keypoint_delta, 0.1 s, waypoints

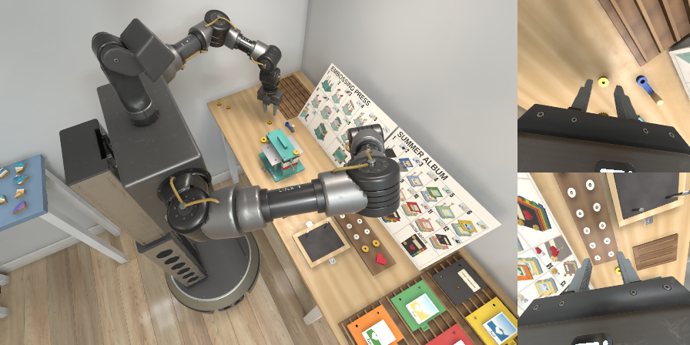R 286 873 482, -1 100 0, -94 0 -34, 46. L 21 959 975, 0 100 -1, 89 -1 -45, 40. Base. Camera 1027, -3 84 54, 100 4 0

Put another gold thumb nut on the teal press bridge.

R500501501499500499499500499 L500520490500500499500500501 B500500500
